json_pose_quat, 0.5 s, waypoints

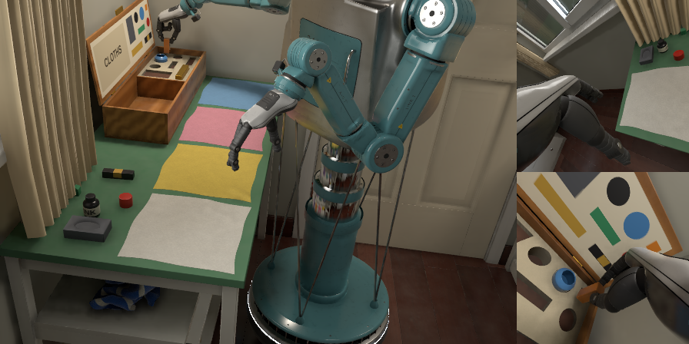R 74 -819 866, -3 -23 -97, 69 -71 14, 6, tips 15 32 124, 16 62 125, 7 44 63. L 431 116 949, 0 0 -100, -100 0 0, 96, tips 15 12 123, 21 -106 124, 4 -106 125. Base. Camera 1072 846 1493, -57 -64 -52, -77 63 7
{"right": {"position": [0.074, -0.819, 0.866], "rotation": [0.099, 0.922, 0.371, -0.057], "gripper": 0.006, "thumb": [0.015, 0.032, 0.124], "index": [0.016, 0.062, 0.125], "middle": [0.007, 0.044, 0.063]}, "left": {"position": [0.431, 0.116, 0.949], "rotation": [0.000, -0.707, 0.707, 0.000], "gripper": 0.096, "thumb": [0.015, 0.012, 0.123], "index": [0.021, -0.106, 0.124], "middle": [0.004, -0.106, 0.125]}, "base": [0.000, 0.000, 0.000]}

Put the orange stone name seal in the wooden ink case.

{"right": {"position": [0.073, -0.823, 0.865], "rotation": [0.098, 0.922, 0.370, -0.055], "gripper": 0.000, "thumb": [0.016, 0.044, 0.121], "index": [0.017, 0.050, 0.121]}}
